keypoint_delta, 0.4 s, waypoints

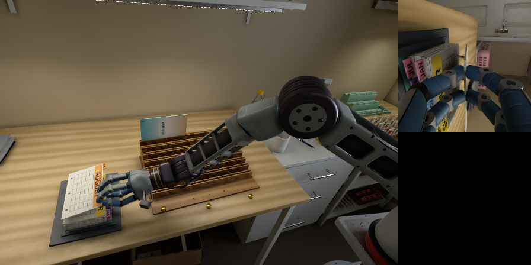R -228 564 426, -93 28 -25, -26 -96 -10, 0, tips 19 -5 146, 18 7 146, -18 7 146, -18 -6 145. Base. Camera 1458, 6 58 81, 100 -10 0

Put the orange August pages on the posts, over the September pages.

R500512500500501500500500500t500529480i500460470m500460470r500537472 B500500500
